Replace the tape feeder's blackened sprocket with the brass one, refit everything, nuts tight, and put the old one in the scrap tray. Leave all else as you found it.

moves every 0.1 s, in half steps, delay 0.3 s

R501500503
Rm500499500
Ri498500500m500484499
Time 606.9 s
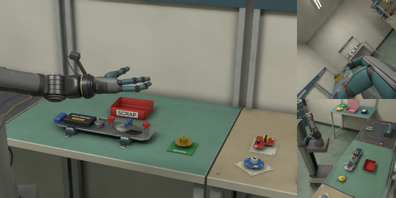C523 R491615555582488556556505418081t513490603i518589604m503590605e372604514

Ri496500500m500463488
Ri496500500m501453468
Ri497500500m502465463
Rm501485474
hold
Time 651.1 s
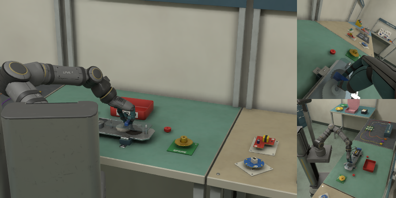C523 R480693653511596527593500464003t513527604i514549605m506536561e399631591

R480434491m500500497
R450442475
R420460459t501508498m500500497
R397478446
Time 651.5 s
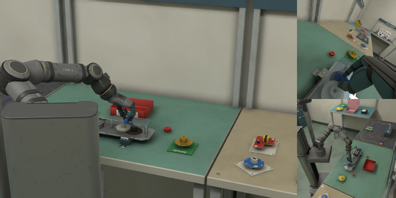C523 R480688653511596527593500464004t513526604i513549605m506537557e398628588

R387492441
R385508440m500501498
R392526444
R413558455
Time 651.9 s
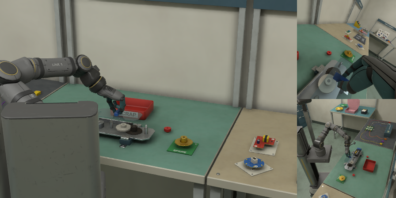C523 R467681647511596528593500464004t513526604i513549605m506537554e391628575

R440590468
R468608483e477542492
R487608491
R497588496
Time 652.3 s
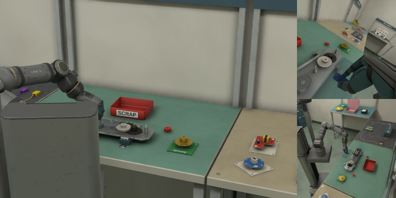C523 R451686638511596528593500464004t513526604i513549605m506538553e384632563

R501564498
R502538501
R502518501
hold
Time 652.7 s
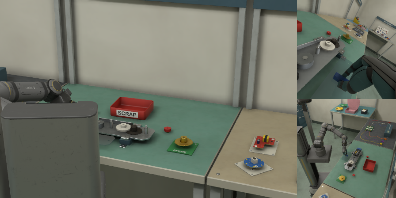C523 R448702637511596527593499464004t513526604i513549605m506538553e382638565

hold
hold
Rt500504499i500496499
R502500501500498500500t499500500i500499500
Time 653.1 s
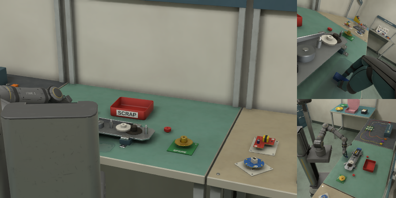C523 R448706637511596527593500464004t513526604i513549605m506538553e382638565

Rt500499500i500501500
R502494501t500498500i500501500
R501474498500494500500t500498500i500502500
R502450496500488500500t500497500i499503500
R511426497502476501500t500492500i499510500m500499504
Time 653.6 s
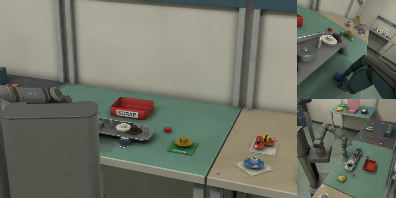C523 R448706637511596527594500465007t513525605i513550606m506538553e382638565

R521414500502464501500t500487500i500515500
R538418509502456501500i500514500m500499506
R554430518503450499500m500500505
R567450527504448500500m500500505
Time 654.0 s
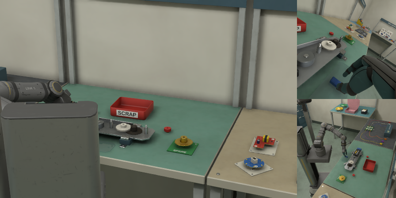C523 R449696636507595529597500475018t512517605i512559606m506537556e384633560

R577468535504448500500
R580482541504448500500
R585494544505448498500
R588502548504448500500
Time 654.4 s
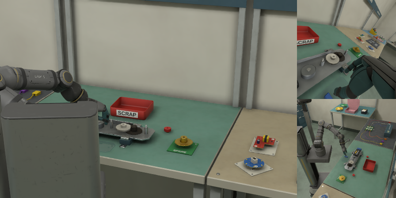C523 R457686640498595531600501503029t512511605i513568606m506536561e392620559

R587510549504450500500
R574518547504458500500
R554522543505468498500
R532516529505480498500
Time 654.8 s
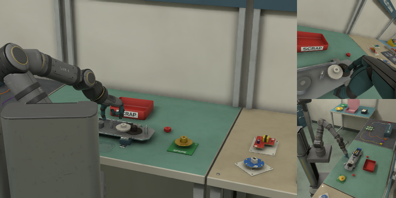C523 R470686647489595530595501531029t512511605i513568606m506536562e411606566

R516508518
hold
hold
hold
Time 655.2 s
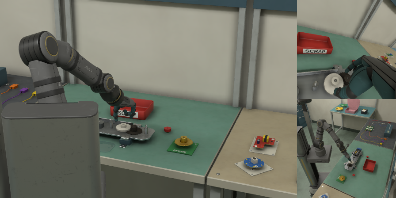C523 R477689652485594531590500544029t512511605i513568606m506536562e426602570

hold
R498512504t500504500i500497500
R496524507t500506500i500495500
R494532511i500495500
R494534511t500505500i500494500
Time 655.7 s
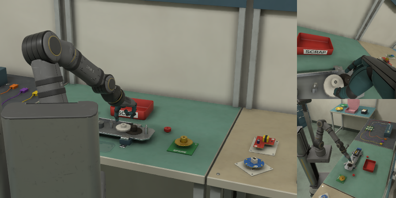C523 R477689652485594531590500544029t512511605i513568606m506536562e427602571

R496530512t500504500i500494500
R495526509t500504500i500494500
R499518506t500504500i500494500
Rt500504500i500493500
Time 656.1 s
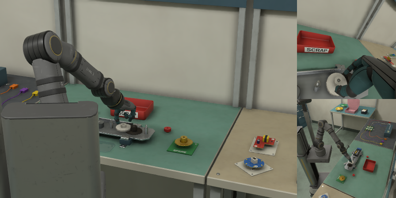C523 R476694654485594531590500544019t513517605i513561606m506536562e427603575

Rt500505500i500493500
Rt500505500i500499500
Rt500505500i500500499
Rt500502499i501492498
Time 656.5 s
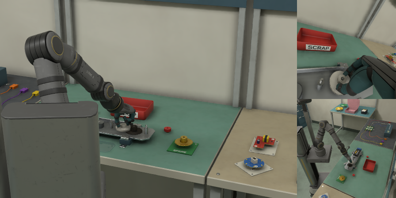C523 R476697655485594531590500544012t513521605i512555606m506536562e427604577

R499500502t501505498i502487497m500500499
Rt501509497i503484496m500500497
R499496502t501510497
R497482501m500500497
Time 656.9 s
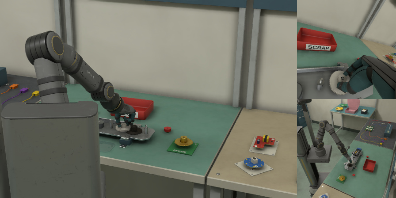C523 R476697655485594531590500544009t513524604i513554606m506536562e427604577

R499462502m500500497
R501436503
R507420508t503509498m500500497
R536426526t503509498i501489496
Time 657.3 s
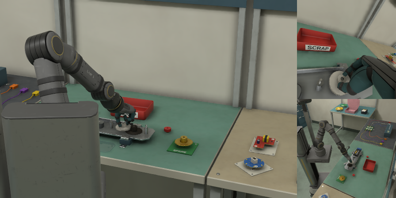C523 R476695655485594531590500544008t512524604i514553606m506537558e427603575

R568444551t502505499i500494498m500500498
R599468570m500501499e559512564
R613484582e566524584
R618496585502500501500t500507498i500493498m500500501e570536593
